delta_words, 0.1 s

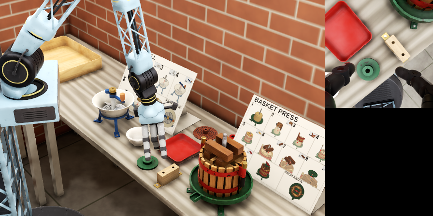R -13 1065 1475, 20 98 -1, -4 0 -100, 79, tips 0 -60 176, 30 124 157, 0 43 174, -30 125 157. Base. Camera 1218, 0 53 85, 100 0 0

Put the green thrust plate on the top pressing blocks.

R left 24 down 33 away 23 tipaway 1 cw 7 tipleft 6 close 13t500509500i500500500m500496493r500500500 B500500500
